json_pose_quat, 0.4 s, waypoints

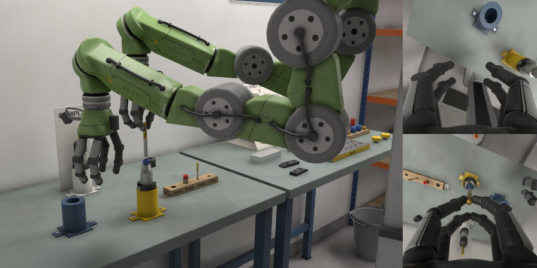R 547 52 1116, 0 -1 -100, 0 100 -1, 4, tips 18 -11 146, 18 10 146, -18 6 144, -18 -5 144. L 516 242 1046, 0 0 -100, 18 -98 0, 57, tips 18 37 147, 18 -37 146, -18 -36 146, -18 36 146. Base. Camera -98 909 1362, 46 -85 -25, -88 -47 1
{"right": {"position": [0.547, 0.052, 1.116], "rotation": [0.000, -0.001, 1.000, -0.003], "gripper": 0.004, "thumb": [0.018, -0.011, 0.146], "index": [0.018, 0.010, 0.146], "middle": [-0.018, 0.006, 0.144], "ring": [-0.018, -0.005, 0.144]}, "left": {"position": [0.516, 0.242, 1.046], "rotation": [0.000, -0.996, -0.090, -0.001], "gripper": 0.057, "thumb": [0.018, 0.037, 0.147], "index": [0.018, -0.037, 0.146], "middle": [-0.018, -0.036, 0.146], "ring": [-0.018, 0.036, 0.146]}, "base": [0.000, 0.000, 0.000]}

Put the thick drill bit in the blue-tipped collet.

{"right": {"position": [0.547, 0.051, 1.097], "rotation": [0.001, -0.001, 1.000, -0.002], "gripper": 0.000, "thumb": [0.019, 0.002, 0.140], "index": [0.018, -0.007, 0.138], "middle": [-0.018, -0.007, 0.138], "ring": [-0.018, 0.008, 0.138]}, "left": {"rotation": [0.001, -0.996, -0.089, 0.000], "gripper": 0.058, "index": [0.018, -0.037, 0.147], "middle": [-0.018, -0.037, 0.146]}}
